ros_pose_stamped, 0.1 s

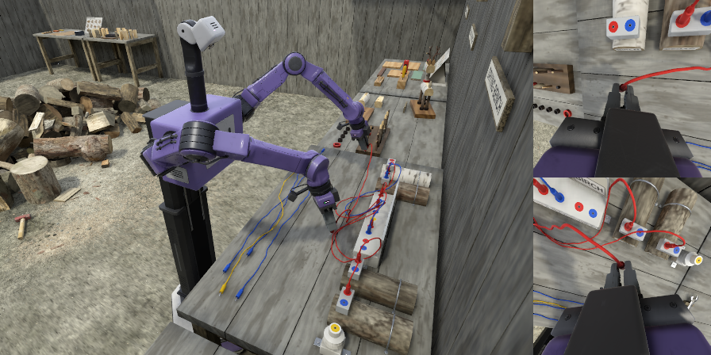R 613 -110 205, 34 -1 -94, 56 -80 21, 11. L 555 567 161, 30 29 -91, -10 -94 -33, 12. Base. Camera 822 -894 883, -41 74 -53, 88 47 -2
right_pose: {position: {x: 0.6129, y: -0.1104, z: 0.2050}, orientation: {x: 0.936, y: 0.308, z: 0.163, w: 0.058}}
right_gripper: {position: 0.0111}
left_pose: {position: {x: 0.5553, y: 0.5669, z: 0.1605}, orientation: {x: -0.974, y: 0.076, z: -0.140, w: 0.160}}
left_gripper: {position: 0.0115}
base: {forward: 0.0000, left: 0.0000, turn_left: 0.000}

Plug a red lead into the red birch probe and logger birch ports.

right_pose: {position: {x: 0.6372, y: -0.0652, z: 0.2083}, orientation: {x: 0.942, y: 0.247, z: 0.227, w: 0.015}}
right_gripper: {position: 0.0001}
left_pose: {position: {x: 0.5793, y: 0.5821, z: 0.1640}, orientation: {x: -0.971, y: -0.010, z: -0.200, w: 0.131}}
left_gripper: {position: 0.0005}
